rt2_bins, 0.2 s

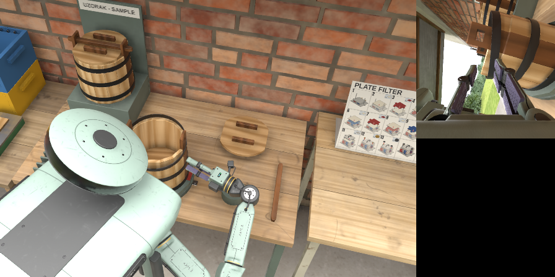R 517 3 220, -4 100 7, 25 7 -97, 36. Base. Camera -245 -530 1423, 56 35 -75, 55 -83 3

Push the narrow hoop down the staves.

0 127 139 119 135 131 119 178 128 128 128
